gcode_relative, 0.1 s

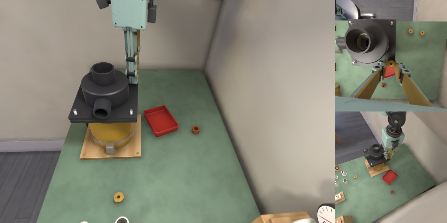R 779 -557 228, -2 3 -100, 99 -12 -2, 27. Camera 250 -584 581, 70 -14 -70, -10 -99 9

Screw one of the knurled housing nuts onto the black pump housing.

G91 G1 X0.0 Y-0.1 Z0.0 A-0.3 B0.0 C-8.6 S0.0
